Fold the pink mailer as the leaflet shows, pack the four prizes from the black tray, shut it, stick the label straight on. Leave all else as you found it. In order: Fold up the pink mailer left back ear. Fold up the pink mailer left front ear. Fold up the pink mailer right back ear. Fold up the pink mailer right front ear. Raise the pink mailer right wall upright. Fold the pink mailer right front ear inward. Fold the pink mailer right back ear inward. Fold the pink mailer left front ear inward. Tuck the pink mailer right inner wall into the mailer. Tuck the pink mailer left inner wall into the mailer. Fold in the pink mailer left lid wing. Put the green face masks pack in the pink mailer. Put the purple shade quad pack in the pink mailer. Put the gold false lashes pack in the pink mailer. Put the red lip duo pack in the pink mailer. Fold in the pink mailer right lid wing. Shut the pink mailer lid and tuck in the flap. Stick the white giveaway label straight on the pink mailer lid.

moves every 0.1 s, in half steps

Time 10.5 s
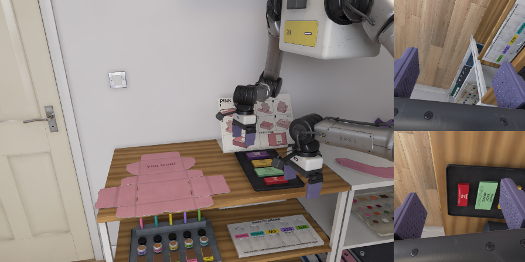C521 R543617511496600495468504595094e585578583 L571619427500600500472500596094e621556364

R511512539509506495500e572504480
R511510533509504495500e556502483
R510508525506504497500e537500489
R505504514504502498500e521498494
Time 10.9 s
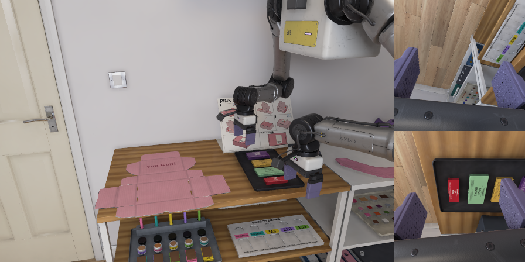C521 R545619517500600500471500596094e597579579 L571619427500600500472500596094e621556364

hold
R500500500
hold
hold
B500500499
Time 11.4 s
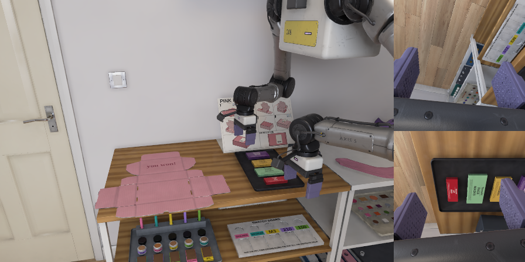C521 R545619517500600500471500596094e598578579 L571619427500600500472500596094e621556364

B502500495
B505500489
B507500483
B510500476
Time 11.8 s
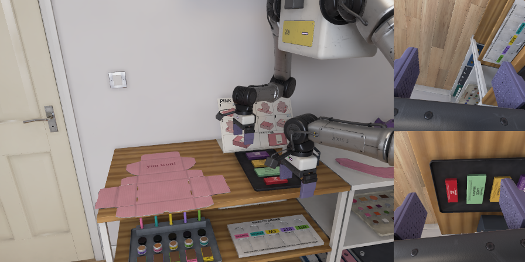C521 R544619519499600500475500597094e599578579 L567619428500600500476500597094e615556363

B513500469
B517501463
B519502458
B522502452
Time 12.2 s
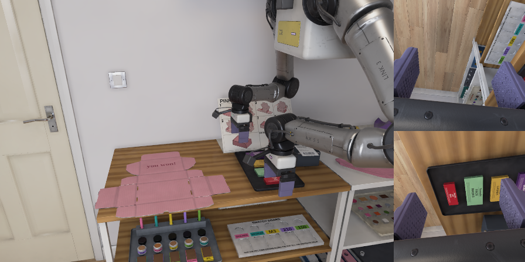C521 R540619524500600500486500599094e602578578 L553619431500600500487500599094e596556361

B526503446
B529505441
B532507436
B535509432
